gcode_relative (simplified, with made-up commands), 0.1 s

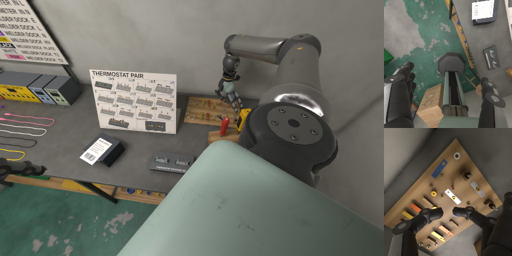R 364 -699 69, -3 0 -100, -99 15 3, 16, tips 0 -18 129, 23 102 129, 0 16 131, -23 101 131. L 397 101 403, 0 0 -100, 0 -100 0, 126, tips 0 76 145, 23 -74 147, 0 -74 147, -23 -74 147. Base. Head -52 52. Camera 99 -62 676, 38 -48 -79, -79 -62 0

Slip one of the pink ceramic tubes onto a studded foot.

T1 G91 G1 X-4.4 Y-5.5 Z-8.6 A0.3 B0.3 C1.5 S15.7
